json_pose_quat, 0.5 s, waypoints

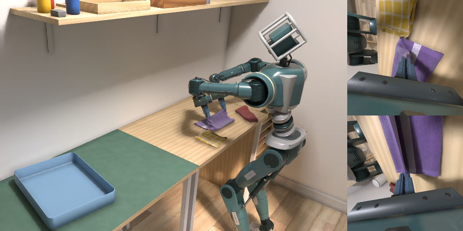R 400 -89 858, -49 1 -87, 87 -2 -49, 3. L 403 95 860, -51 0 -86, 86 -1 -51, 4. Base. Camera -640 1728 1723, 57 -71 -41, -76 -65 6
{"right": {"position": [0.400, -0.089, 0.858], "rotation": [0.184, -0.691, -0.676, 0.177], "gripper": 0.003}, "left": {"position": [0.403, 0.095, 0.860], "rotation": [0.186, -0.686, -0.677, 0.189], "gripper": 0.004}, "base": [0.000, 0.000, 0.000]}

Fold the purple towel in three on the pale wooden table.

{"right": {"position": [0.448, -0.090, 0.814], "rotation": [0.212, -0.682, -0.668, 0.209], "gripper": 0.000}, "left": {"position": [0.450, 0.095, 0.818], "rotation": [0.216, -0.679, -0.667, 0.218], "gripper": 0.000}, "base": [0.000, 0.000, -0.001]}
